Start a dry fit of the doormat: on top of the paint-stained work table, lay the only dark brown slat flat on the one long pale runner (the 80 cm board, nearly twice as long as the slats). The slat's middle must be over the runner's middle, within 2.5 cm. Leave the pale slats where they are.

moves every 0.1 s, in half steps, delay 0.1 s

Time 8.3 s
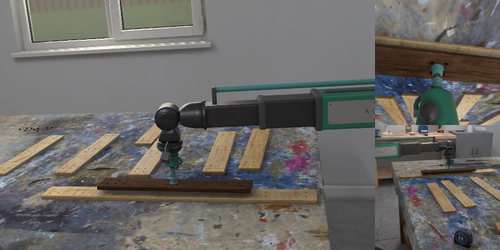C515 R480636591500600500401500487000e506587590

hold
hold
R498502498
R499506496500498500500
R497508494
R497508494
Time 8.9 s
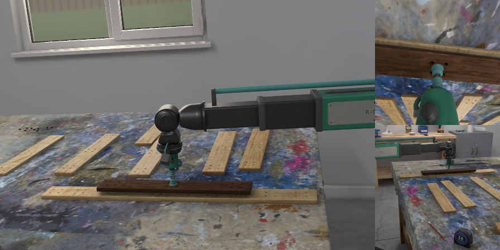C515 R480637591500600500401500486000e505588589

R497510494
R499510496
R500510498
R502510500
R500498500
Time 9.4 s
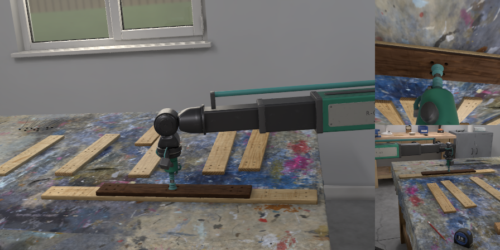C515 R480639590500600500401500486000e505590588

hold
hold
hold
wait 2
R500500500500500500530
hold
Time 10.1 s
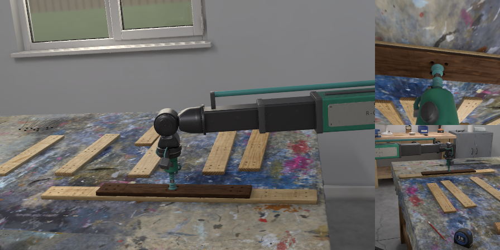C515 R480639590500600500401500486000e505590588

hold
hold
hold
hold
R500498500
R502486500
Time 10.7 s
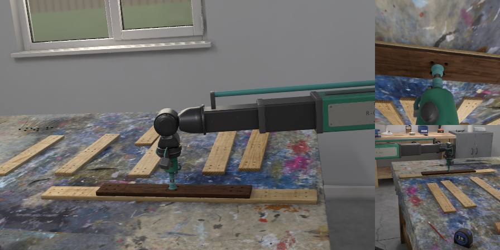C515 R480639590500600500401500486040e505590588

R502472500
R502454500501500510500
R502438500500500520500
R504432500501500528500
R506436501500500534500
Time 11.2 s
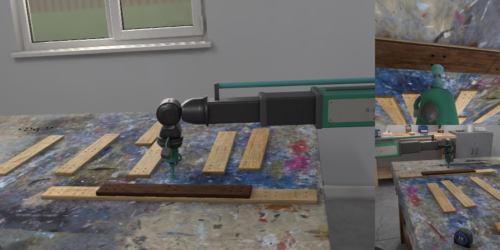C515 R480630590493600500401493486040e508583588

R506442499501500538500
R508444499501500538500
R508442501500500534500
R510442501500500530500
R510452501500500520500
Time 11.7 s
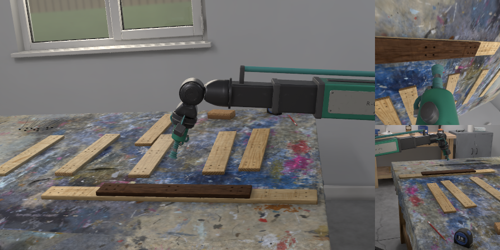C515 R482614590462593501408463486040e525572588

R508466499
R502482500500500502500
hold
R500500500
hold
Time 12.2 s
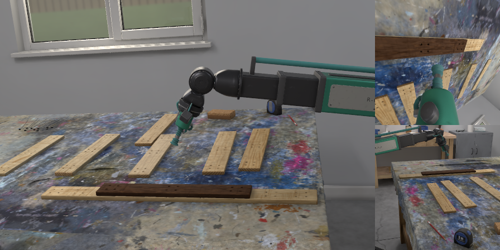C515 R483606590454589501412454486040e530567588

hold
hold
hold
hold
hold
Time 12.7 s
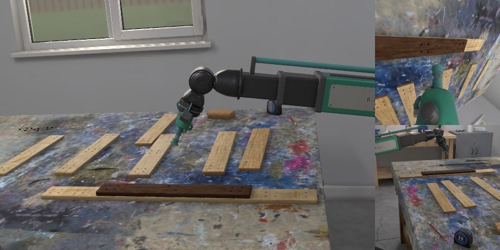C515 R483606590454589501412454486040e530567588

hold
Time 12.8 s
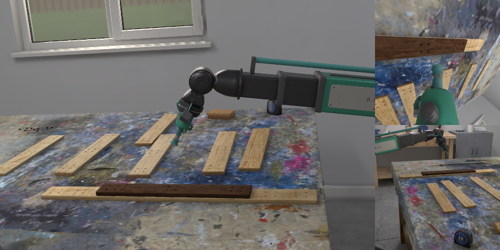C515 R483606590454589501412454486040e530567588

hold
hold
hold
hold
hold
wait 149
done
